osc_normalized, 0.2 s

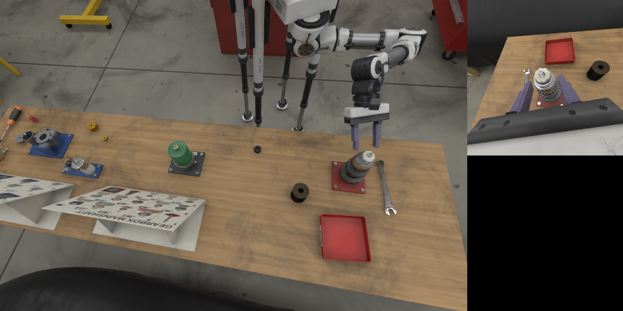R 731 -36 1020, 74 -16 -65, -22 -98 -1, 50. Base. Camera 943 -468 1715, -43 5 -90, 32 94 -10

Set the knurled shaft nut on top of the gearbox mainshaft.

[-0.214, -0.105, -0.001, 0.010, 0.063, -0.026, 0.09, 0.000, 0.000, 0.000]
